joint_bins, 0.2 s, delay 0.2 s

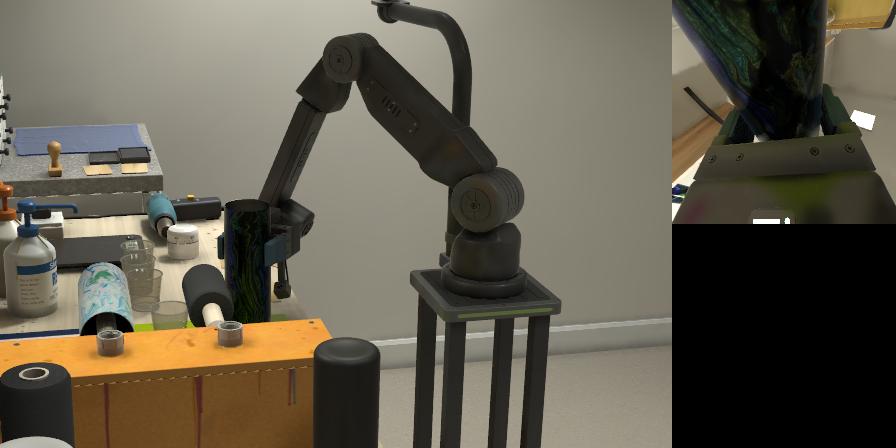R joints 48 48 107 80 94 -155, 355 -137 946, 60 80 -1, -80 60 0, 74. Camera 620 1566 1502, -23 -93 -28, -97 23 1

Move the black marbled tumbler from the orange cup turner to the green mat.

128 129 127 128 128 128 175
